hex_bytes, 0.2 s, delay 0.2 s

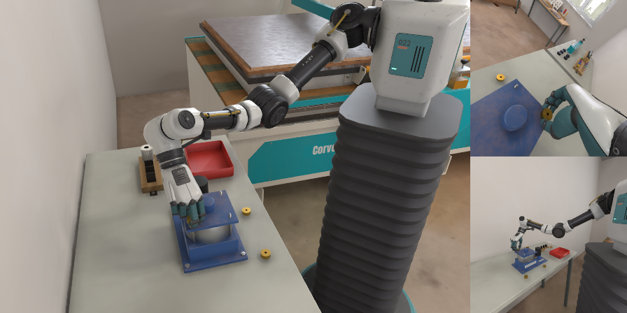R -109 610 692, 0 100 0, 49 0 -87, 16, tips 14 31 124, 24 62 125, 5 63 125, -10 43 56, -22 42 51. Base. Camera 754, 0 53 85, 100 1 0

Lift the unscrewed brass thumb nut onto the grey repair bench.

8068097DE800800800FBA800800800800800800800800800800800800800800800800800800
